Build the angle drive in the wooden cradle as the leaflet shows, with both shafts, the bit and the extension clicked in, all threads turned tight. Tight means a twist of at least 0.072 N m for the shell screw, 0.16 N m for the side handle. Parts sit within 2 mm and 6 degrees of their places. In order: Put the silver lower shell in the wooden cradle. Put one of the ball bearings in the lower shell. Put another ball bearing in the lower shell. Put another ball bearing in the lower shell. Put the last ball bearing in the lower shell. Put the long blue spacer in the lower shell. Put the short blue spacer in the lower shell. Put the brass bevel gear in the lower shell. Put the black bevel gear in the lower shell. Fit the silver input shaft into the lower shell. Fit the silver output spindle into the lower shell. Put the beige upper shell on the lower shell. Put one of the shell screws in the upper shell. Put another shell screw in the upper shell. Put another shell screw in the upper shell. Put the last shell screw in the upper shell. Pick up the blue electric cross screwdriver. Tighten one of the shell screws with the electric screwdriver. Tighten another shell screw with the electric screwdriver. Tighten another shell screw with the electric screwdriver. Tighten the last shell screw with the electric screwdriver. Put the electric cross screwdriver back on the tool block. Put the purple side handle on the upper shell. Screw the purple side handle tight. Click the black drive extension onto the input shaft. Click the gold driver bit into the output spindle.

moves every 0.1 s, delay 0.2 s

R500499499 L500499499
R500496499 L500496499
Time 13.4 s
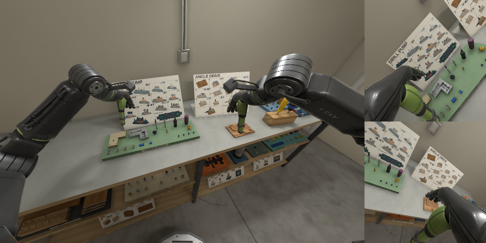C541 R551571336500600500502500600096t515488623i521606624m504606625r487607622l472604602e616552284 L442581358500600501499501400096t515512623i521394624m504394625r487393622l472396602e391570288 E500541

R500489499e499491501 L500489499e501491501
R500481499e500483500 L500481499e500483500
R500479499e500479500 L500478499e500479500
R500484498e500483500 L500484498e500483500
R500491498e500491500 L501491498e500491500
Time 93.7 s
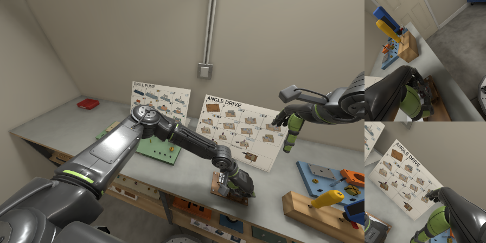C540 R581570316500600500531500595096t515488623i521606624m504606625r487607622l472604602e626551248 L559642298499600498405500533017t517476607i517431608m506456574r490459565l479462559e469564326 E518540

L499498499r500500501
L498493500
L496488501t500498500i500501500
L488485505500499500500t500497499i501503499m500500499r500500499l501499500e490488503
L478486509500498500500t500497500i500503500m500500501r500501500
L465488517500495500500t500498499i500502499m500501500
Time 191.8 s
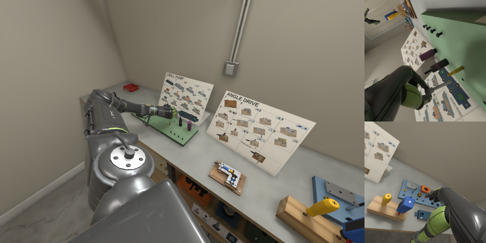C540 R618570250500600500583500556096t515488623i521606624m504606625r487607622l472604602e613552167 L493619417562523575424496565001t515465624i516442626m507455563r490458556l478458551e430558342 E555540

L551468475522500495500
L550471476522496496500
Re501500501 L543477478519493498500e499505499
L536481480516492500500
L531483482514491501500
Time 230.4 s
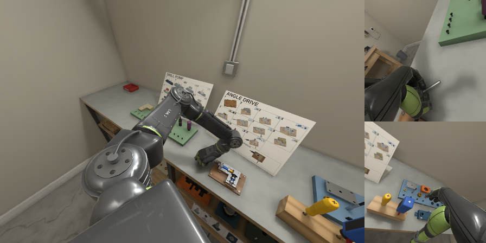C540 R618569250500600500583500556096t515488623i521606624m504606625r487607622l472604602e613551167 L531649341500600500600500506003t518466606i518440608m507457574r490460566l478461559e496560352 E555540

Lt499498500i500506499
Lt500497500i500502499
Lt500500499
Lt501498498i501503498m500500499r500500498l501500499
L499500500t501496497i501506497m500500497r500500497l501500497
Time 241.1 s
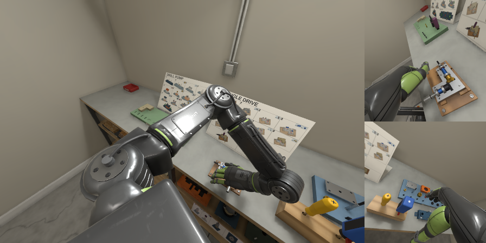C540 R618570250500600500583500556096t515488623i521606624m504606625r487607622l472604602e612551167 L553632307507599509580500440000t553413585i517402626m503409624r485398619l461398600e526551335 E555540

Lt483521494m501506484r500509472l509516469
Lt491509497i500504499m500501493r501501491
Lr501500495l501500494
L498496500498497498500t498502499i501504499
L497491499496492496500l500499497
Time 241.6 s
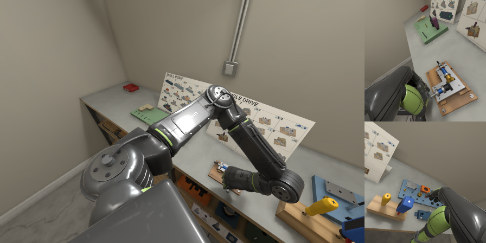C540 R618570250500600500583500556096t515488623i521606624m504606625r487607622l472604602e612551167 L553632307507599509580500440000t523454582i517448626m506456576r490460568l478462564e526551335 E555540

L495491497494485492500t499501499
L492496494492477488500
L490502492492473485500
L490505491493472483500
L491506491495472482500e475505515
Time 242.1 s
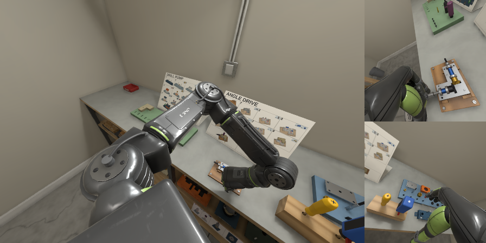C540 R618570250500600500583500556096t515488623i521606624m504606625r487607622l472604602e612551167 L552630305519598503592483464000t521456580i517452625m506456574r490460566l478461560e520551340 E555540

L491507492496473482500
L492507492498473482500
L492508491500472482500
L493506490502472482500
L493507489504472482500
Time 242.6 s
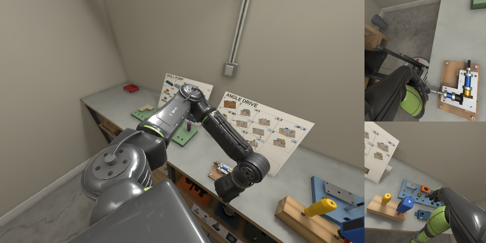C540 R618572250500600500583500556096t515488623i521606624m504606625r487607622l472604602e612552167 L549635300547587513586451514000t521456580i517452625m506456574r490460566l478461560e506556348 E555540

L493508489506472483500
L493509488508472483500
L495510489509472484500
L496511489511472485500
L499510494510476488500
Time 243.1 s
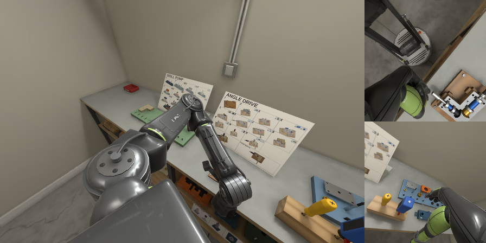C540 R618571250500600500583500556096t515488623i521606624m504606625r487607622l472604602e613552167 L546639296557567548551426544000t521456580i517452625m506456574r490460566l478461560e507565347 E555540

L504505502507484492500e515514488
L504501506504492496500e507502496
L501500504
hold
hold
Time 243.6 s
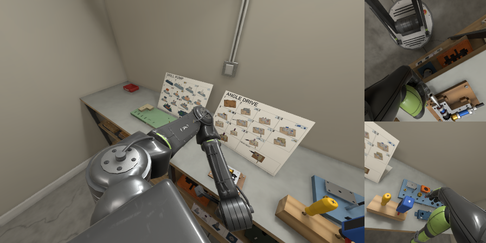C540 R618570250500600500583500556096t515488623i521606624m504606625r487607622l472604602e612551167 L547640296547551572524414545000t521456580i517452625m506456574r490460566l478461560e516574340 E555540

hold
L501499502
L503499505
L504499506
L503500506
L503500506
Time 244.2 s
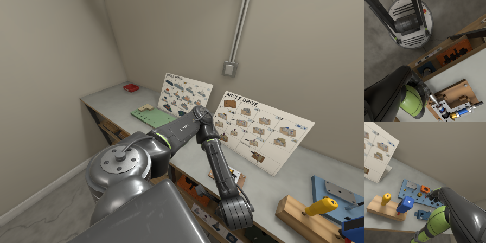C540 R618570250500600500583500556096t515488623i521606624m504606625r487607622l472604602e612551167 L548641298547551572524414545000t521456580i517452625m506456574r490460566l478461560e516573341 E555540

L503499506
L504499506
L504499506
L503499506
L503499506i500501500
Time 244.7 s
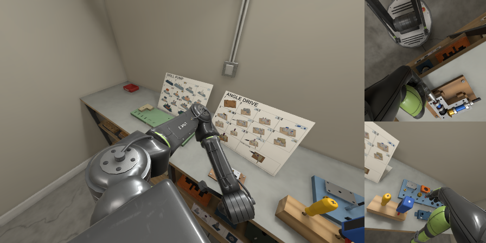C540 R618570250500600500583500556096t515488623i521606624m504606625r487607622l472604602e613551167 L551641301547551572524414545000t521456580i517452625m506456574r490460566l478461560e514572342 E555540

L505499508
L506500509
L506500509i500503499
hold
L506500508501499499500i500504499
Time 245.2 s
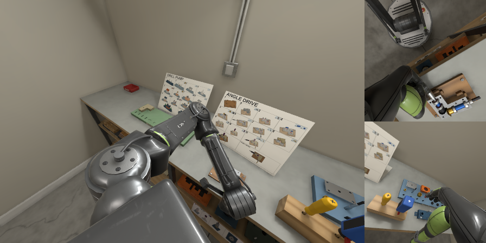C540 R618570250500600500583500556096t515488623i521606624m504606625r487607622l472604602e613551168 L552641302547552572525415546000t521456580i517450625m506456574r490460566l478461560e514571344 E555540

L506500508
L505500508i500504499
L503500505
L501500502i501504499
L498500498i501505498
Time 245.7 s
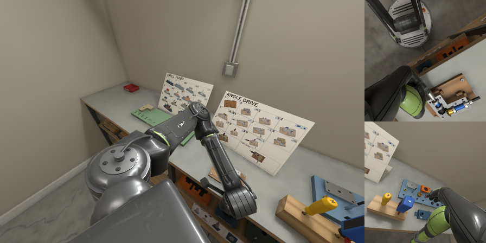C540 R618570250500600500583500556096t515488623i521606624m504606625r487607622l472604602e613551168 L552641302546552572525415546000t521456580i517450625m506456574r490460566l478461560e514571344 E555540

L495499495i501505498
L493499492
L492499491i499499500
L494499494i499496501
Li499495502
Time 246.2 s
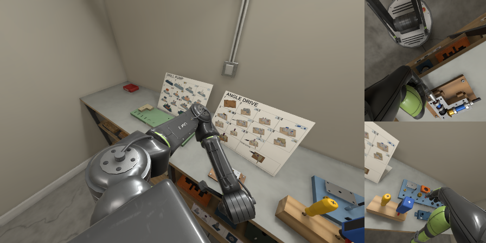C540 R618570250500600500583500556096t515488623i521606624m504606625r487607622l472604602e612551167 L550641300546551572524414545000t521457580i518456623m506456574r490460566l478461560e514573341 E555540

hold
Li500498501
L499499500
L496499496
L493497492
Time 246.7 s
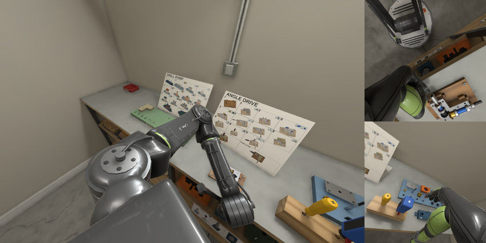C540 R618570250500600500583500556096t515488623i521606624m504606625r487607622l472604602e612551167 L549641298546551572524414545000t521456580i517452625m506456574r490460566l478461560e515573341 E555540

L491492490
L491487489
L492488490
L493491493
L496495496
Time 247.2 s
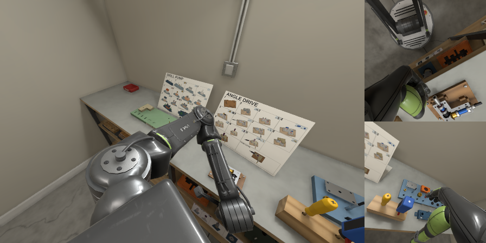C540 R618570250500600500583500556096t515488623i521606624m504606625r487607622l472604602e613551167 L546638294547551572524414545000t521456580i518452625m506456574r490460566l478461560e517574339 E555540

hold
hold
hold
B499503500
B496513500
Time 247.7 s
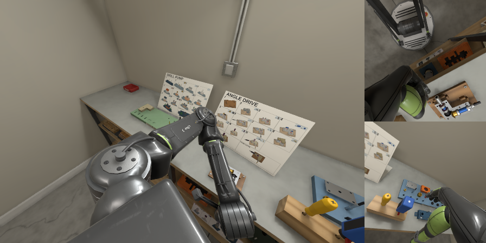C540 R618570250500600500583500556096t515488623i521606624m504606625r487607622l472604602e612551167 L544636292546551572524414545000t521456580i518452625m506456574r490460566l478461560e519574338 E555540

B492526500
B488539499
L494499504 B484550499
B482557499
B481559499
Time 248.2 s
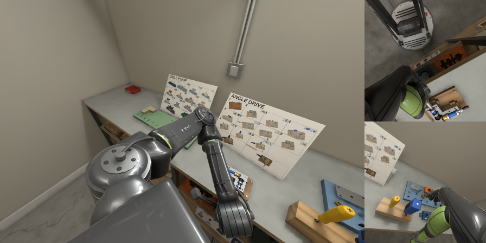C540 R617570251500600500583500556096t515488623i521606624m504606625r487607622l472604602e613551168 L543636293546551572524414545000t521456580i518452625m506456574r490460566l478461560e519574338 E555540

B482558499
B483552499
B486543500
B490531500
B495517500
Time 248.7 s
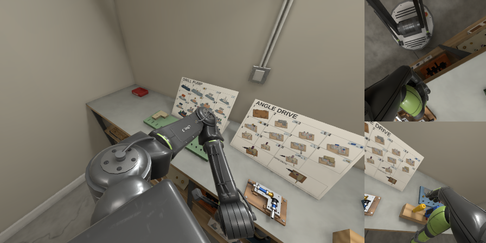C540 R618570250500600499583500556096t515488623i521606624m504606625r487607622l472604602e614551166 L545636292547551572524414546000t521456580i518452625m506456574r490460566l478461560e520574337 E555540

hold
hold
hold
hold
hold
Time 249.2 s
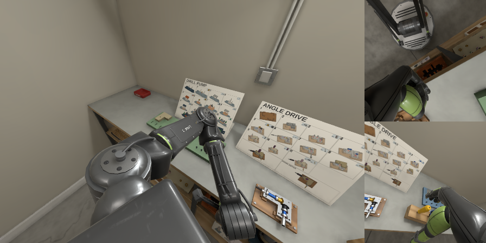C540 R618571249500600500583500556096t515488623i521606624m504606625r487607622l472604602e612552167 L544636292546551572524414545000t521456580i518452625m506456574r490460566l478461560e519574338 E555540

hold
hold
hold
hold
hold
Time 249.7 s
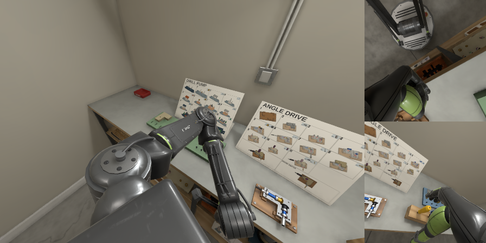C540 R618570250500600500583500556096t515488623i521606624m504606625r487607622l472604602e613551167 L544636292547551572524414545000t521456580i518452625m506456574r490460566l478461560e519574338 E555540

E493500
E472500
E445500
E427500
E430500
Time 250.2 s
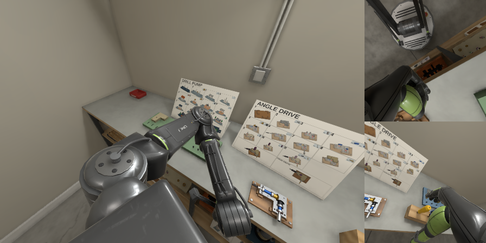C540 R615570261500600500577500564096t515488623i521606624m504606625r487607622l472604602e618551178 L538636296540551576520414547000t521456580i518452625m506456574r490460566l478461560e509574339 E550540

E453500
hold
hold
hold
hold
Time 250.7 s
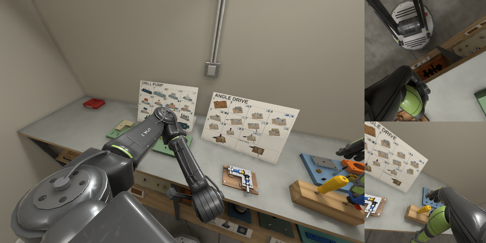C540 R604570287500600500559500580096t515488623i521606624m504606625r487607622l472604602e626551208 L520636303520551584508414551000t521456580i518452625m506456574r490460566l478461560e481574338 E536540

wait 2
Li500499500
Lt500500510i499490503m500500506
Lt498510531i500472505m499497523
Lt496535542i502455502m499475543
Lt495553530i506456497m500443542l501500500
Lt497540512i506472496m501443524
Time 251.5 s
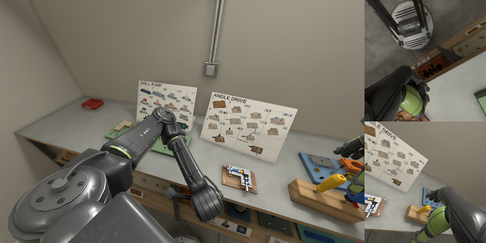C540 R604570288500600500559500581096t515488623i521606624m504606625r487607622l472604602e627551208 L520636303519551584507414551001t520460603i517432629m505456592r490460566l478461560e481574338 E536540

Lt499523499i504486496m501468504
Lt499509498m501487499
hold
Lm500497500
hold
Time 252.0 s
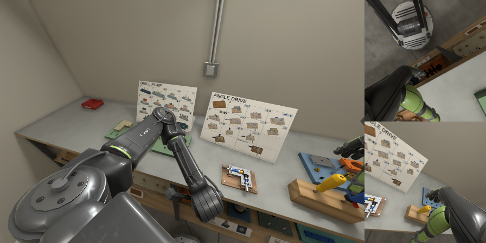C540 R604570288500600500559500581096t515488623i521606624m504606625r487607622l472604602e627551208 L520636303519551584507414551096t515511623i523395624m506395625r490460566l478461560e481574338 E536540

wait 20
L499494503501498498500t500488502i500510502m500507500
L500488507502493496500t500484501i500517501m500512500
L500485515503483492500t500486501m500512500
L500485523504474489500t500491500i500509500m500512500
L498485529505469487500m500505500
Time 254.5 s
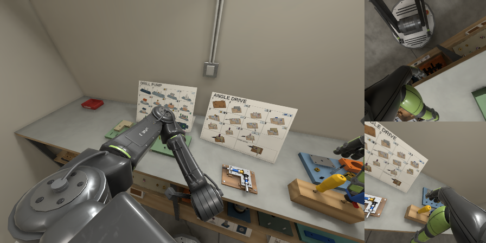C540 R604570288500600500559500581096t515488623i521606624m504606625r487607622l472604602e627551208 L520633305517549585503413550084t515502625i523405626m506401625r490460566l478461560e480573338 E536540

L495486531504468486500m500505500e483489505
L492488532504467486500t500497500i500502500m500501500e481484507
L489488534504466486500t500491500i500505500m500504500r500499498l501500498e476488506
L484489536503466486500t500498500i500501500m500502500r500499500l501500500e467493505
L478490538503466486500t500503500i500498500r500500501
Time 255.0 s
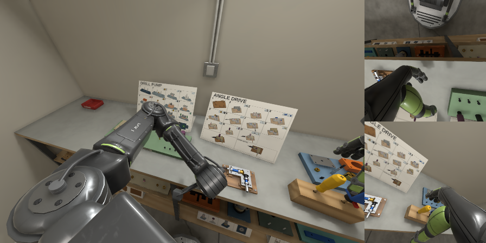C540 R604570288500600500559500581096t515488623i521606624m504606625r487607622l472604602e627551208 L518626320479544587459415533065t515493625i523414626m506412625r490460566l478461560e472568341 E536540

L472490538503466487500l500500501
L467491538502467487500
L461492539502466487500
L456493539503466488500
L453493538504466488500
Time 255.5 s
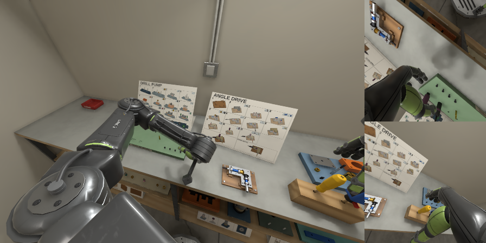C540 R604570288500600500559500581096t515488623i521606624m504606625r487607622l472604602e627551208 L502621341439553559429431488063t515492625i523414626m506414625r490460566l479461560e444565341 E536540

L450494536506466488500
L449495534507466488500e456490482
L448495533508467488500
L447496531510467487500
L447497529512468488500
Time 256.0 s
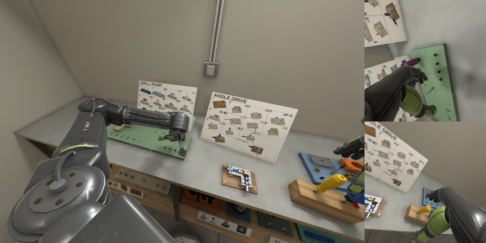C540 R604570288500600500559500581096t515488623i521606624m504606625r487607622l472604602e627551208 L476619360427565520439450438064t515492625i523414626m506414625r490460566l479461560e419561332 E536540

L446497529513468487500
L446497528514470487500
L445498528515470486500
L445499527516470486500
L446500525515470486500
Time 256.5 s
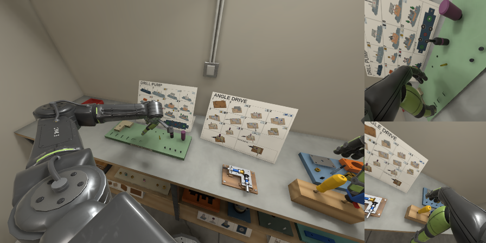C540 R604570288500600500559500581096t515488623i521606624m504606625r487607622l472604602e627551208 L451618374439579497473476407064t515493625i523414626m506414625r490460566l479461560e405558321 E536540

L448501524515470486500
L450502523515469487500
L453503522514469487500
L457505521512468487500
L460506519511467488500
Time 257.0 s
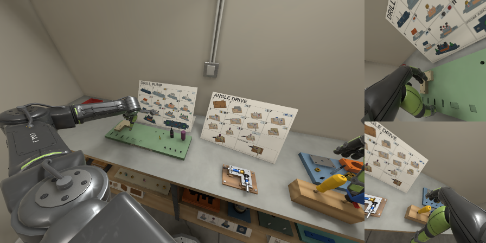C540 R604570288500600500559500581096t515488623i521606624m504606625r487607622l472604602e627551208 L424620388466594493526502404064t515493625i523414626m506414625r490460566l479461560e396555312 E536540

L464508518510467490500
L468510516508467490500
L473513514506468491500
L478515512504470492500
L487515508502479495500
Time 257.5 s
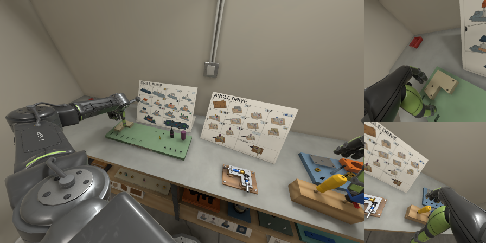C540 R604570288500600500559500581096t515488623i521606624m504606625r487607622l472604602e627551208 L404625400491600498578506438064t515493625i523414626m506414625r490460566l479461560e399557315 E536540

L494513503501490498500
L498507500
L499500499500499500500
hold
hold
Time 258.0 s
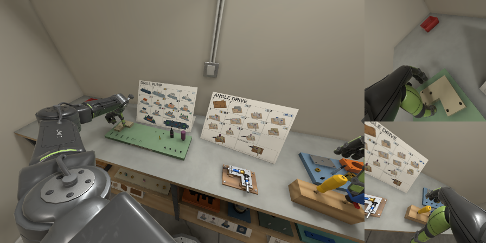C540 R604570288500600500559500581096t515488623i521606624m504606625r487607622l472604602e627551208 L397633404500600500594500466064t515493625i523414626m506414625r490460566l479461560e406561322 E536540

hold
hold
hold
L501498498
hold
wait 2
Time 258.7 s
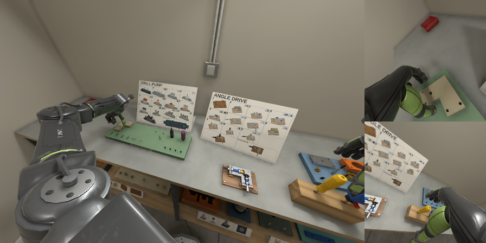C540 R604570288500600500559500581096t515488623i521606624m504606625r487607622l472604602e627551208 L397633404500600499594500466064t515493625i523414626m506414625r490460566l479461560e406562322 E536540

L500502499501500500500
L500506500
L500508500501501500500
L500509499
L500508499e504500504
L500506499
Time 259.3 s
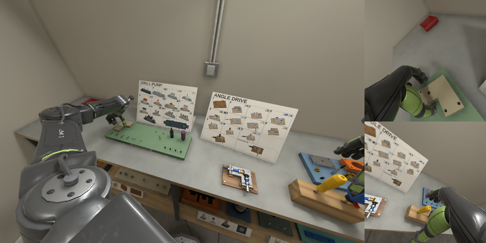C540 R604570288500600500559500581096t515488623i521606624m504606625r487607622l472604602e627551208 L397635404500600500594500466064t515493625i523414626m506414625r490460566l479461560e407562323 E536540

L501502499
hold
hold
Lt500496500i500504500m500505500
hold
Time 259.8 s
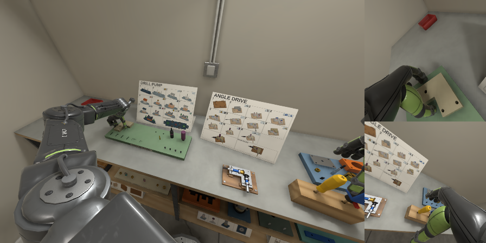C540 R604570288500600500559500581096t515488623i521606624m504606625r487607622l472604602e627551208 L397639404500600501594500465064t515493625i523414626m506414625r490460566l479461560e408563323 E536540

Li500504500m500505500
Lt500497500i500505500m500505500
Lt500497500m500505500
Lt500496500i500505500m500505500
Lt500496500i500505500m500505500
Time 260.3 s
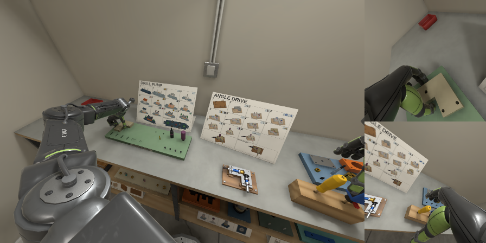C540 R604570288500600500559500581096t515488623i521606624m504606625r487607622l472604602e627551208 L397639404500600501594500465052t515488625i523420626m506421625r490460566l479461560e408563323 E536540

Lt500496500i500505500m500505500
Lt500496500i500506500m501500500
Lt500495500i501500500
Lt500499499i500501499m500502499
Lt501485497i499509498m499510498r500500499l500500498
L500499499t503470492i498518496m499517495r500500497
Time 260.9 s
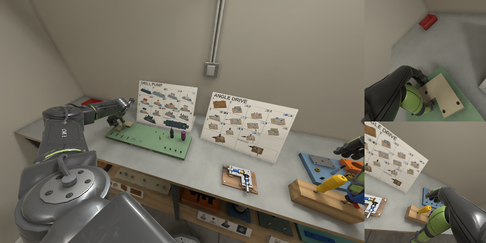C540 R604570288500600500559500581096t515488623i521606624m504606625r487607622l472604602e627551208 L397639404500600501594500465042t515482625i524426626m507425626r490460566l479461560e408563323 E536540

Lt504460486i498522494m499520493l501500497
Lr500500497
Lt504459485i498522494m500520493r500500497l501499497
Lr500500497
Lr500500497l500500498
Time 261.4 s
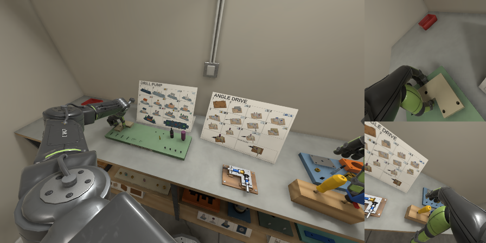C540 R604570288500600500559500581096t515488623i521606624m504606625r487607622l472604602e627551208 L397639404500600501594500465038t515480624i523428625m506428625r490460563l479461557e408563323 E536540

Lr500500497l500500498
L501498499
L502493497r500499498l500499498
L505488494
L511486486
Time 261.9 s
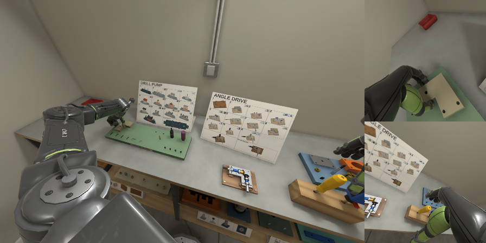C540 R604570288500600500559500581096t515488623i521606624m504606625r487607622l472604602e627551208 L397639404500600501594500465037t515480624i524428625m507428625r491460558l479460553e408563324 E536540

L520486477500502500500r499499499l500499499
L530487468500505500500
L538489462500508500500
L544492459500511500500r500498499
L547494458500512500500
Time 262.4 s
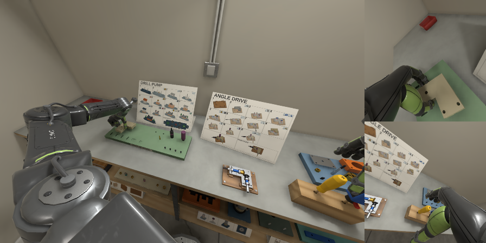C540 R604570288500600500559500581096t515488623i521606624m504606625r487607622l472604602e627551207 L408633393500600501592501461037t515481624i524428625m507428625r490459557l478459551e399558315 E536540

L549495460500513500500
L551495461499515500500
L554496463499516499500
L556496465499517499500
L557496469499518500500
